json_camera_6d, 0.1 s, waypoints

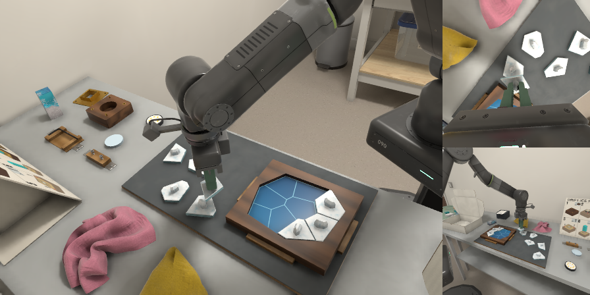R -22 66 679, 10 73 67, -17 -65 74, 11. Base. Camera 1386, -10 -74 -67
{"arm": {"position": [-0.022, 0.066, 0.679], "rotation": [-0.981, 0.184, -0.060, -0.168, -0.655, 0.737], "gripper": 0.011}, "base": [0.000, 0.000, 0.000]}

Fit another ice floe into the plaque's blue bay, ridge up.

{"arm": {"position": [0.051, 0.087, 0.652], "rotation": [-0.830, 0.431, -0.354, -0.549, -0.519, 0.655], "gripper": 0.000}, "base": [0.000, 0.000, 0.000]}
